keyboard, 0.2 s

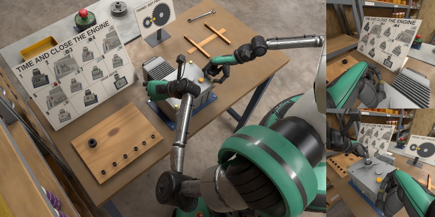R 198 918 655, -29 82 -49, -85 1 52, 2, tips 17 35 107, 18 60 108, 6 44 74, -9 40 66, -21 39 59. L -24 921 638, -5 82 57, 100 0 8, 1, tips 17 -35 105, 21 -59 108, 6 -43 72, -10 -40 64, -21 -39 58. Base. Camera 1926, 0 87 50, 100 0 0

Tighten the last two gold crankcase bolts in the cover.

R> x1 thumb 2 11 -7 index 3 -13 -8 middle 1 0 -3 ring 0 1 -3 little 0 0 -2 L> x1 thumb 0 -4 -2 index 0 4 -3 middle 0 0 -2 ring 0 0 -2 little 1 -1 -1
